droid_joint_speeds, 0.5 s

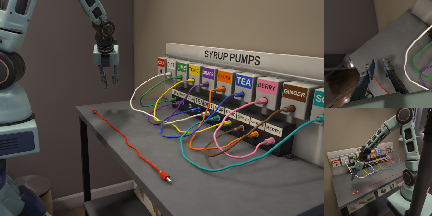R joints 17 16 46 124 20 22 -56, 433 280 990, 21 45 -86, 90 -43 0, 27. Torso joints 336. Base. Camera 49 -891 1221, 47 84 -27, 88 -48 2

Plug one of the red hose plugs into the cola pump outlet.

[0.36, 0.16, 0.33, 0.19, 0.06, 0.06, -0.74, 0.81, 0.000, 0.000, 0.000, 0.000]
